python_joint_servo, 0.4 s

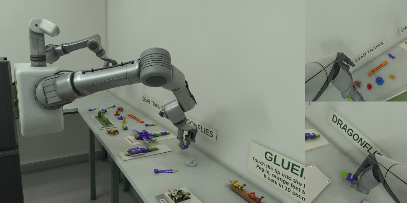R joints 99 72 -120 98 -110 28 -122, 650 -321 47, 0 1 -100, 100 9 0, 2, tips 16 38 134, 17 65 135, 7 48 72, -11 45 63. L joints 63 95 -36 111 -92 77 -144, 536 364 305, 0 0 -100, -100 0 0, 73, tips 9 10 133, 16 -112 134, 6 -47 80, -11 -44 72. Torso joints 659. Base. Camera -75 -1167 545, 51 82 -25, 85 -52 4
right.servo_j([1.732, 1.252, -2.098, 1.703, -1.921, 0.482, -2.124])
right.gripper.move(0.002)
right.move_thumb(0.016, 0.038, 0.134)
right.move_index(0.017, 0.065, 0.135)
right.move_middle(0.007, 0.048, 0.072)
right.move_ring(-0.011, 0.045, 0.063)
left.servo_j([1.091, 1.665, -0.634, 1.937, -1.606, 1.344, -2.509])
left.gripper.move(0.073)
left.move_thumb(0.009, 0.010, 0.133)
left.move_index(0.016, -0.112, 0.134)
left.move_middle(0.006, -0.047, 0.080)
left.move_ring(-0.011, -0.044, 0.072)
torso.move(0.659)
base.move(0.000, 0.000, 0.000)

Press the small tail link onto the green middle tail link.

right.servo_j([1.854, 1.170, -2.033, 1.881, -2.029, 1.015, -1.408])
right.gripper.move(0.000)
right.move_thumb(0.021, 0.078, 0.113)
right.move_index(0.026, 0.024, 0.111)
right.move_middle(0.007, 0.049, 0.068)
right.move_ring(-0.011, 0.046, 0.061)
left.servo_j([1.089, 1.663, -0.635, 1.936, -1.609, 1.342, -2.509])
left.gripper.move(0.074)
left.move_index(0.016, -0.112, 0.135)
left.move_middle(0.006, -0.047, 0.081)
torso.move(0.661)
